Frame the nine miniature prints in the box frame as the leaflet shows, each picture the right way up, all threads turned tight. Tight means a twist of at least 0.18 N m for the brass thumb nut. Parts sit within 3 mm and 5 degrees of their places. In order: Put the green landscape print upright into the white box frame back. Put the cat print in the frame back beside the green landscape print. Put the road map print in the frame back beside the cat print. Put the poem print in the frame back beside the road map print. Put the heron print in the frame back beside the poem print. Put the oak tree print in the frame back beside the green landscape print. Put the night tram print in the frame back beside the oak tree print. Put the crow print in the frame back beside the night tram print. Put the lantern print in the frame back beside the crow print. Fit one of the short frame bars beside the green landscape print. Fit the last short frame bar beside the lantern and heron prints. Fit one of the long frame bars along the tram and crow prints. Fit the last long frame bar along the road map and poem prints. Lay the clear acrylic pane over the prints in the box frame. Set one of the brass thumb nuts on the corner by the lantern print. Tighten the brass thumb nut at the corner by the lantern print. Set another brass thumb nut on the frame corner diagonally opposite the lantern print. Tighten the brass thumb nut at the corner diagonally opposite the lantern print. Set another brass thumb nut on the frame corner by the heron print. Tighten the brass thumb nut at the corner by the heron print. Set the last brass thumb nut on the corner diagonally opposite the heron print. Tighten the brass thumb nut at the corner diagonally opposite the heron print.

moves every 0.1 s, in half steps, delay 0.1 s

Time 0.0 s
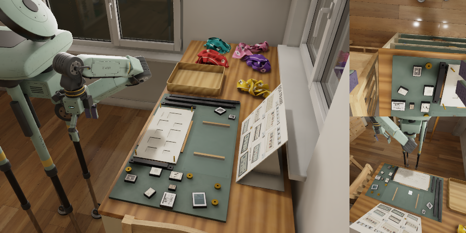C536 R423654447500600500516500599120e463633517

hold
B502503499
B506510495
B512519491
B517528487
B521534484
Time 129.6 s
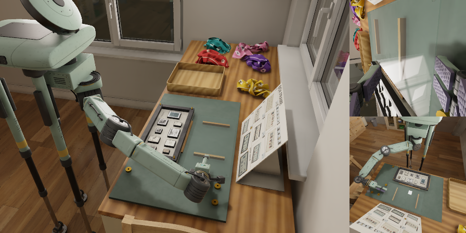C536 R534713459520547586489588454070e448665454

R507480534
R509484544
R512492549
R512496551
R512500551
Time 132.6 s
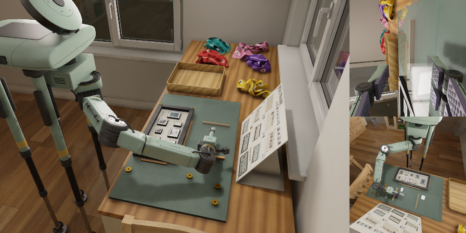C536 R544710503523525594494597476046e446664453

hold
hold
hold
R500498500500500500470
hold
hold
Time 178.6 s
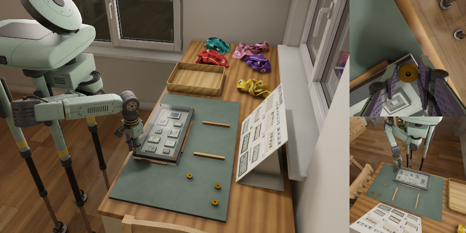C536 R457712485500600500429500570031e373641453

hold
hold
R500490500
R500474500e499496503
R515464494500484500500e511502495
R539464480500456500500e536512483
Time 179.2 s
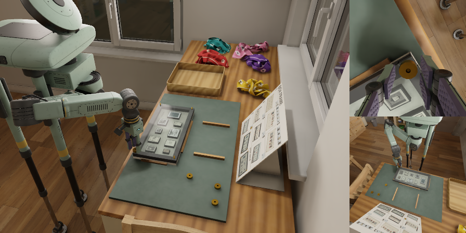C536 R458709485500600500428500570034e373640453

R564476467500428500500e559526471
R580488458500410500500e577536466
R586498456500402500500e584544468
R586500456498400501500
R588502455497398499500
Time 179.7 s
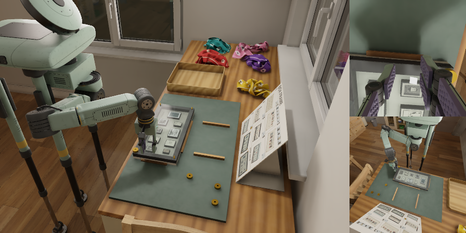C536 R476704475500600501400500506034e388647446

R589502454499398498500
R589502454499398498500
R588500455499400498500
R589500454499398498503
R587500453497400497500
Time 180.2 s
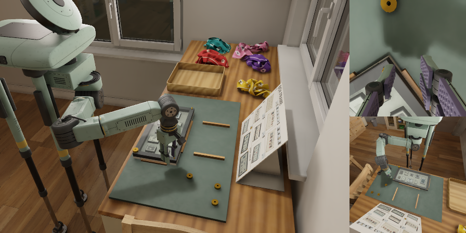C536 R498704464499600501434500425034e409656443

R584504457497406497500
R578510459499412498500
R559518469499432498500
R530524483498464496500
R508520494
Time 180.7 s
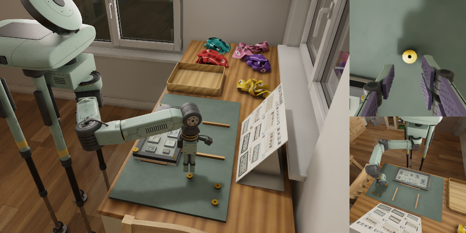C536 R517707454499600501501501400037e428660446

R501514497497500499500
R500508500
R500504500
R500502500
hold
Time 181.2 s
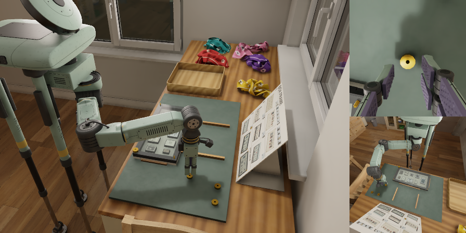C536 R517710454500600500502500400037e428662446

hold
hold
R500512500500496500500
R500526500500492500500
R497536499500492500500
R497536499500494500500
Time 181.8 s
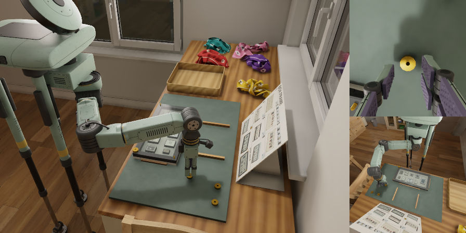C536 R517713454500600500505500400037e428663446

R500532500
R501526502
R500518500
hold
hold
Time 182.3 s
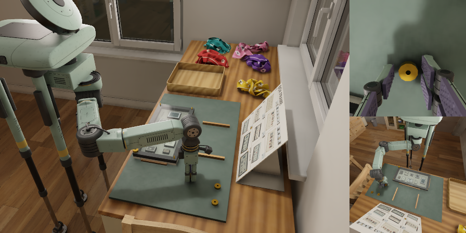C536 R517720454500600500508500400037e427667445

R500500500500500500481
hold
hold
hold
hold
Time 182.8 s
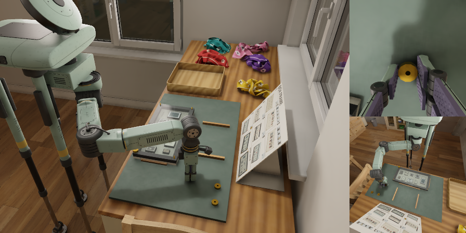C536 R517720454500600500508500400024e427667445

hold
hold
R500500500500500500490
hold
hold
hold
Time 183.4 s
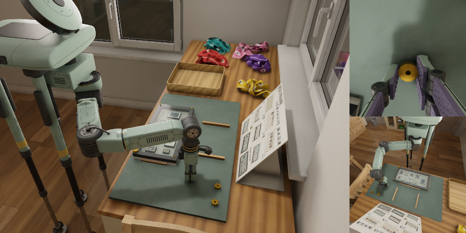C536 R517720454500600500508500400023e427667445

hold
R500480500
R500456500
R500422500e507468506
R500404506500494500500
R504412535500466500500e510442513
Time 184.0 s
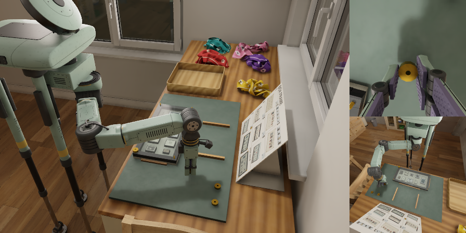C536 R517709454500600500508500400023e428664446

R505440569500434500500e512446514
R506470593500410500500
R507490605500396500500
R507500612501392502500
R507500612501392502500e536482520
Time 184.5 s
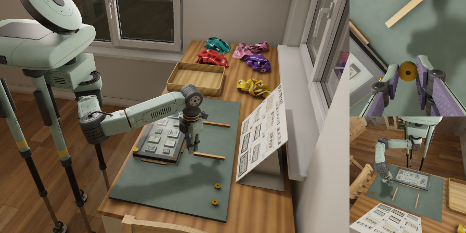C536 R518698475501600499570499429023e432655449

R505500612501390502500e540480523
R505500612502388499500
R507500612502390499500
R507500612500390500500
R505500612500390500500e558494537
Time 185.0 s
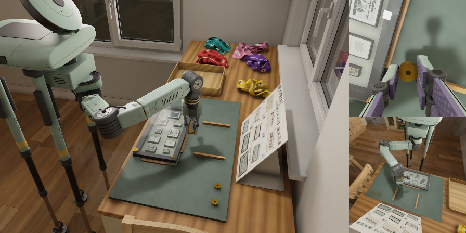C536 R520698504500600500598500519023e444654454

R506500610501394502500e554482541
R506500610503392501500e560492547
R506500610502392499500
R506500610502392499500
R506500610500392500500
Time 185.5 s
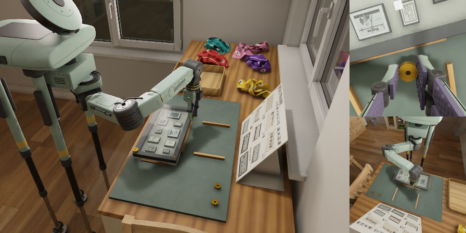C536 R521698533500600500539500592023e460653465

R508500609500392500500e560498566
R507500612500390500500e553484571
R506498608502394499500e549490573
R506500597502404499500
R505506569502430499500
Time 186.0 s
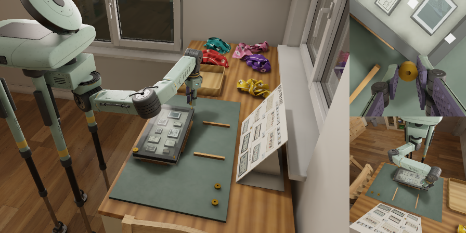C536 R523698561499600500447500585023e475652483

R502510536501462497500
R500510515502482499500
R501506508500492500500
R502504504500496500500
hold
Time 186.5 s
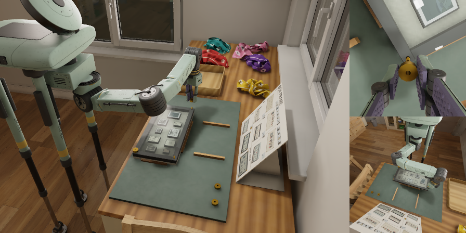C536 R523700569500600500426500567023e480655491

R500500500
hold
hold
R500514500500494500500
R500526500500488500500
R500536500500486500500
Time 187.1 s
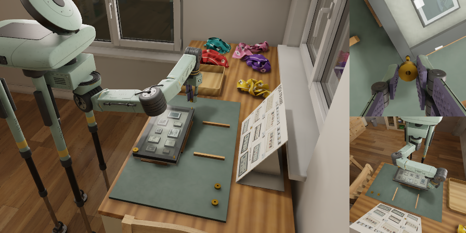C536 R523701569500600500424500565023e480655491

R500536500500486500500
R502530499
R501520497
R499516498
R498514501
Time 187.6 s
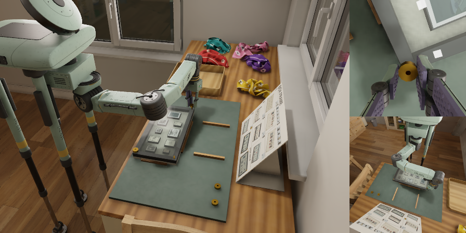C536 R524709569500600500419500558023e481660490

hold
R500502500
hold
hold
R500502500500546500500
R500502500500594500500
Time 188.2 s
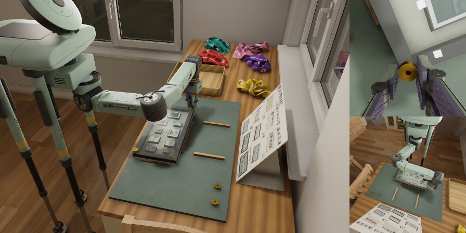C536 R523711569500600500420500561023e481661490

R500502500500618500500
R500502500500620500500
R500502500500620500500
R501502502500620500500
R501502502500618500500
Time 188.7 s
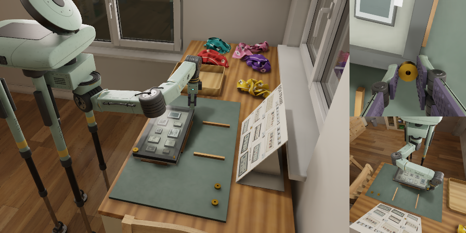C536 R523711569500600500512500599023e480656490

R501502502500620500500
R501502502500620500500
R501502502500620500500
R501502502500622500500
R503502501500620500500
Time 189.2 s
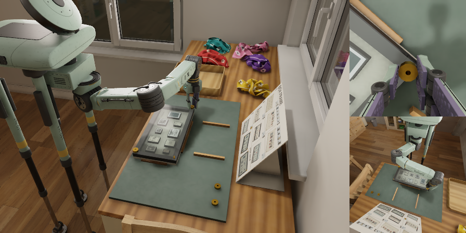C536 R523711569500600500593500537023e478650490

R503502501500622500500
R503502501500620500500e497486503
R503502501500622500500e500500500
R503502501500622500500
R503502501500622500500e501506497
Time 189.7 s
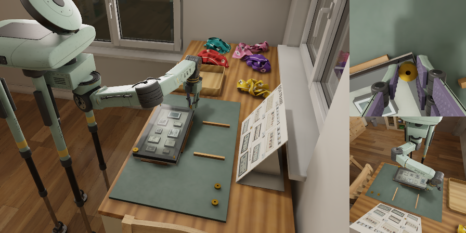C536 R523711569500600500576500435023e477646491

R503502501500620500500
R503502501500620500500e500498500
R503502501499620498500e502506499
R502502499500620500500
R502502499500620500500e498496501
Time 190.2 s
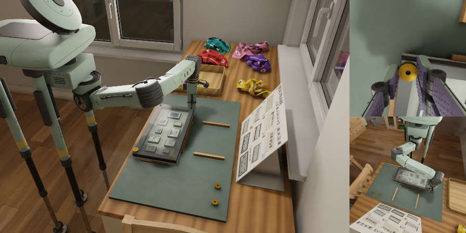C536 R523711569500600500480500402023e477646491

R502502499500620500500e502506499
R502502499500620500500
R502502499500620500500
R502502499498616501500e494476507
R502502499498602501500
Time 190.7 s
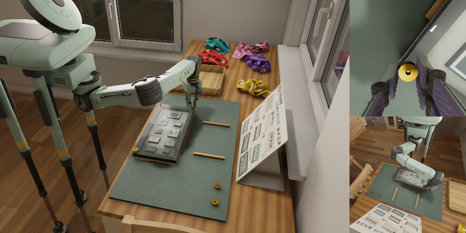C536 R523711569500600500405500470023e477644492

R502502499500580500510
R500502500500544500509
R500502500500516500500
hold
R500500500500492500500
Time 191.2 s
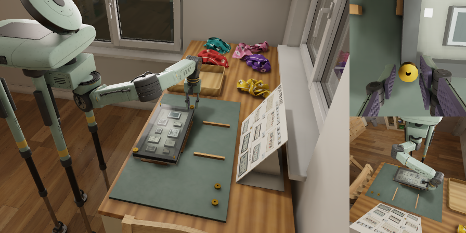C536 R523711569500600500402500517032e476640493

R500500500500452500500
R500500500500408500500
R499500498500384500500
R499500498500378500500
R500500500500378500500
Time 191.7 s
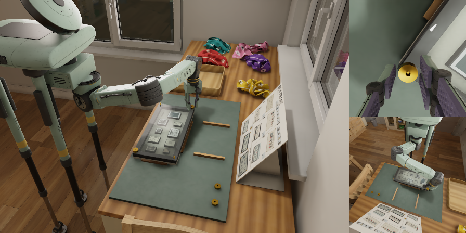C536 R523711569500600500411500454032e477644492

R500500500499380498500
R498500501500380500500
R500500500500380500500
R501500502500376500500
R500502500500380500500e507532497
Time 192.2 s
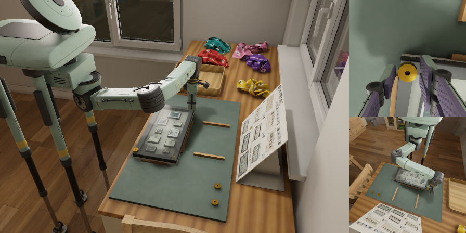C536 R523711569500600500500500400032e479651490

R500500500500380500500
R500500500500378500500
R500500500500378500500
R500502500500378500500
R500502500500380500500
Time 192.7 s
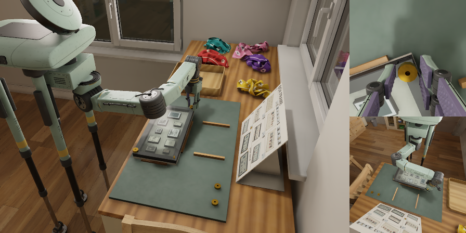C536 R523711569500600500588500452032e480657490

R500500500500380500500
R500500500500378500500
R500500500500380500500
R500500500500378500500
R500500500500378500500
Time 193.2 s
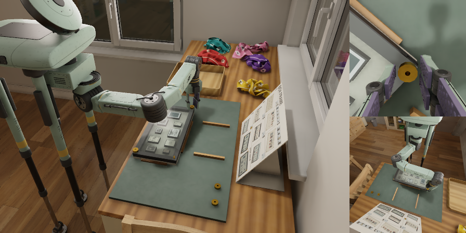C536 R523711569500600500584500555032e481662490

R500500500500378500500
R500500500500380500500
R500500500500380500500
R500500500500384500500e500500500
R500500500500398500500e497486499
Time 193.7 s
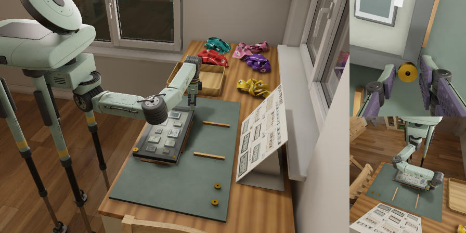C536 R523711569500600500491500600032e482665490

R500500500500420500485
R500500500500456500500
R500500500500484500500
hold
hold
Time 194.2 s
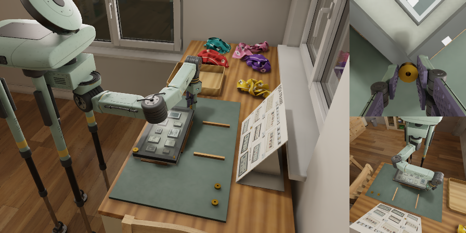C536 R523711569500600500446500584024e481663490

hold
hold
R501500502500500500490
hold
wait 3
R500500500502548499500
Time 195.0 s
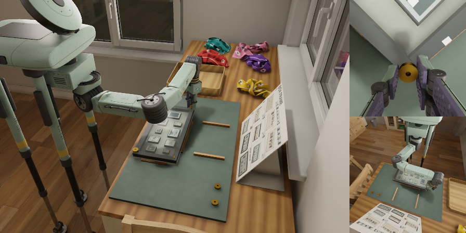C536 R523711569499600499446500584023e481663490

R501500502500596500500
R501500502500618500500
R501500502500620500500
R501500502499624498500
R501500502499620498500
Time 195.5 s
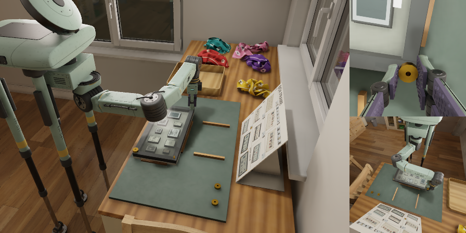C536 R523712569499600500519500598023e481660490

R501500502500622500500
R501500502502624499500
R501500502500622500500
R502500499500622500500
R502500499499620498500
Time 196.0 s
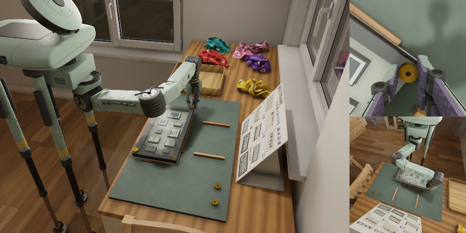C536 R523712569499600500596501529023e480655490

R502500499499620498500
R502500499500622500500
R502500499500622500500
R502500499500622500500
R502500499500624500500
